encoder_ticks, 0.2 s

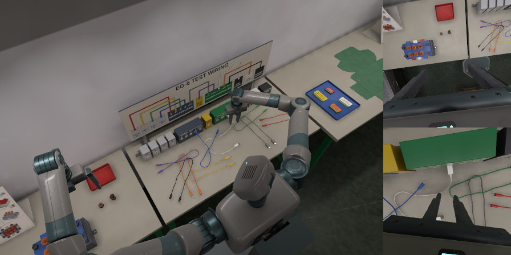R joints 78 54 -87 93 82 -83 56, 628 -384 93, 1 -1 -100, -29 -96 1, 37. L joints 0 125 18 91 126 -104 11, 427 550 543, 0 0 -100, 0 -100 0, 128. Torso joints 786. Base. Camera -135 354 1513, 50 -28 -82, -53 -85 -4
2933,2662,1061,3104,2976,1099,2683,37,2048,3467,2248,3082,3485,868,2174,128,786,0,0,2048

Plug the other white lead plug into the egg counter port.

2918,2694,1060,3251,2962,1088,3093,42,2046,3468,2248,3082,3485,869,2173,128,786,0,0,2048
